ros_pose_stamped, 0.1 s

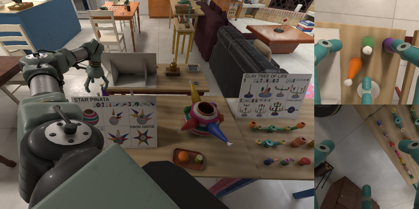R 592 -204 464, -1 0 -100, 91 -41 0, 110, tips 0 -63 147, 55 31 147, -54 31 147. L 292 760 202, -23 19 -95, 24 96 13, 86, tips 0 51 146, 44 -26 147, -44 -25 146. Base. Head 43 47. Camera 84 57 720, 50 46 -73, 68 -73 0
right_pose: {position: {x: 0.5923, y: -0.2036, z: 0.4638}, orientation: {x: -0.840, y: -0.543, z: 0.004, w: 0.001}}
right_gripper: {position: 0.1096}
right_thumb: {thumb_x: 0.0000, thumb_y: -0.0631, thumb_z: 0.1466}
right_index: {index_x: 0.0548, index_y: 0.0310, index_z: 0.1469}
right_middle: {middle_x: -0.0541, middle_y: 0.0312, middle_z: 0.1468}
left_pose: {position: {x: 0.2919, y: 0.7601, z: 0.2025}, orientation: {x: -0.111, y: -0.982, z: -0.082, w: 0.126}}
left_gripper: {position: 0.0860}
left_thumb: {thumb_x: 0.0000, thumb_y: 0.0512, thumb_z: 0.1464}
left_index: {index_x: 0.0439, index_y: -0.0257, index_z: 0.1465}
left_middle: {middle_x: -0.0441, middle_y: -0.0252, middle_z: 0.1463}
base: {forward: 0.0000, left: 0.0000, turn_left: 0.000}
head: {pan: 0.748, tilt: 0.818}

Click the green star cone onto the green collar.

right_pose: {position: {x: 0.5923, y: -0.2039, z: 0.4639}, orientation: {x: -0.840, y: -0.543, z: 0.003, w: 0.001}}
right_gripper: {position: 0.1102}
right_thumb: {thumb_x: 0.0000, thumb_y: -0.0637, thumb_z: 0.1465}
right_index: {index_x: 0.0547, index_y: 0.0308, index_z: 0.1468}
right_middle: {middle_x: -0.0545, middle_y: 0.0308, middle_z: 0.1467}
left_pose: {position: {x: 0.2889, y: 0.7641, z: 0.1927}, orientation: {x: -0.099, y: -0.983, z: -0.090, w: 0.128}}
left_gripper: {position: 0.0863}
left_thumb: {thumb_x: 0.0000, thumb_y: 0.0510, thumb_z: 0.1464}
left_index: {index_x: 0.0439, index_y: -0.0254, index_z: 0.1466}
left_middle: {middle_x: -0.0440, middle_y: -0.0255, middle_z: 0.1466}
